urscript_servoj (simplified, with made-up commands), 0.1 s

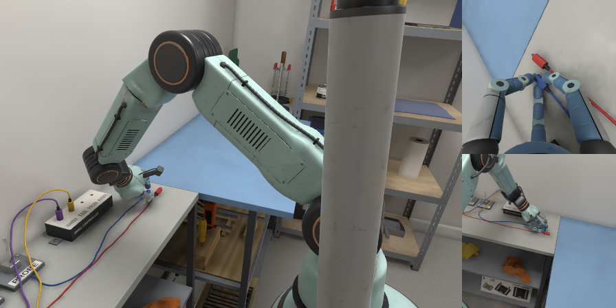R joints -7 42 95 -67 50 -47, 553 -106 19, 19 -68 -71, -20 68 -71, 15, tips 0 -18 146, 13 6 149, -13 6 149. Torso joints 258. Base. Camera -88 482 556, 46 -78 -42, -84 -54 7
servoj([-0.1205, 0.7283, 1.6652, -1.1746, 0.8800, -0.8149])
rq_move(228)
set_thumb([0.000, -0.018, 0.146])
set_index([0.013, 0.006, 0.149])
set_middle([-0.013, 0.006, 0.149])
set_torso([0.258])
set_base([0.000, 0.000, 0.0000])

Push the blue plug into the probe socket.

servoj([-0.1200, 0.7294, 1.6644, -1.1753, 0.8795, -0.8147])
rq_move(254)
set_index([0.008, 0.005, 0.147])
set_middle([-0.008, 0.005, 0.147])
